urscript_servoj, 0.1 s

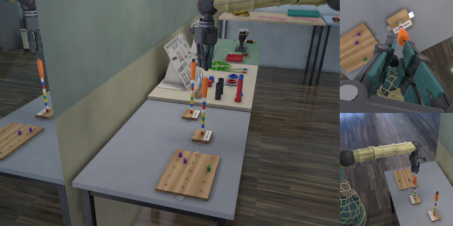R joints 130 23 42 69 -45 -81 56, 903 -222 351, -1 0 -100, -50 -86 0, 15. Torso joints 548. Camera 319 961 744, 48 -76 -43, -84 -54 1
servoj([2.2646, 0.4094, 0.7340, 1.1998, -0.7881, -1.4128, 0.9749])
rq_move(222)
set_torso([0.548])

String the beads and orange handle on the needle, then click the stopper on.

servoj([2.2502, 0.4115, 0.7223, 1.1572, -0.7910, -1.4212, 0.9364])
rq_move(254)
